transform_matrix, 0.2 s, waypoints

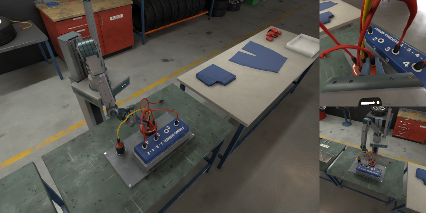R 550 -103 185, 63 52 -57, 64 -77 1, 14. Base. Camera 1021 -712 1117, -36 60 -71, 84 54 4
matrix: 0.435 0.639 0.634 0.550 0.373 -0.769 0.519 -0.103 0.820 0.011 -0.573 0.185; gripper: 0.014
base: 0.000 0.000 0.000

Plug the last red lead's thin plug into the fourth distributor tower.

matrix: 0.436 0.638 0.635 0.561 0.365 -0.770 0.523 -0.093 0.823 0.004 -0.569 0.183; gripper: 0.000
